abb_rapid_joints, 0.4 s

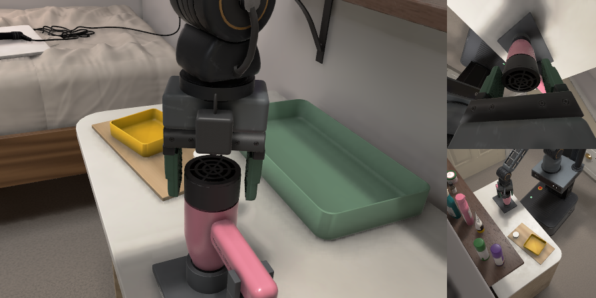R joints 7 27 98 0 55 123, 529 -56 155, 0 0 -100, 77 -64 0, 68. Torso joints 378. Camera 291 -350 403, 57 66 -49, 78 -63 5
MoveAbsJ [6.9,27.0,97.6,0.2,55.3,123.0], vmax, fine, tool0;
g_MoveTo 68.2;
Set_torso [377.6];

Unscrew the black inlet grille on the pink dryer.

MoveAbsJ [6.8,27.0,97.5,0.0,55.3,165.9], vmax, fine, tool0;
g_MoveTo 51.2;
